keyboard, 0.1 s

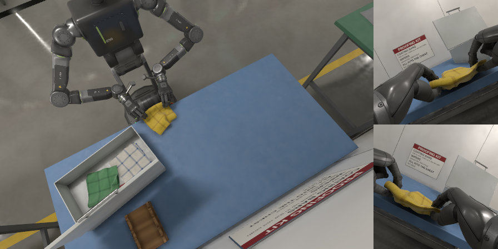R -323 1135 528, 57 71 -41, 39 -67 -63, 2, tips 16 39 124, 23 55 125, 6 56 124, -10 41 62, -21 40 56. L -207 1135 597, 6 71 -70, -34 68 65, 3, tips 16 -38 123, 23 -56 125, 6 -56 125, -10 -43 56, -22 -41 51. Base. Camera 2019, -6 92 38, 100 6 0

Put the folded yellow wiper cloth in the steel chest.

R> d1 r7 s4 i1 j1 x2 thumb 0 1 0 index 0 -2 -1 ring 0 1 -2 little 0 1 -1 L> d2 r6 s3 i1 x3
